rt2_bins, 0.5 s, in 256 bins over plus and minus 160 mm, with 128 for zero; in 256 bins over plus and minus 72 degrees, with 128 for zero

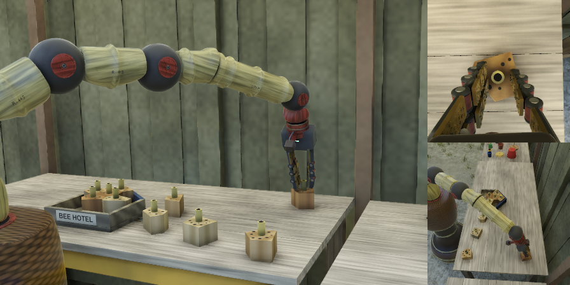R 721 -608 81, 35 -7 -94, -18 -98 0, 32. Camera -735 -701 416, 96 24 -15, 24 -97 -3

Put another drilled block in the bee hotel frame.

0 128 128 128 128 128 128 255
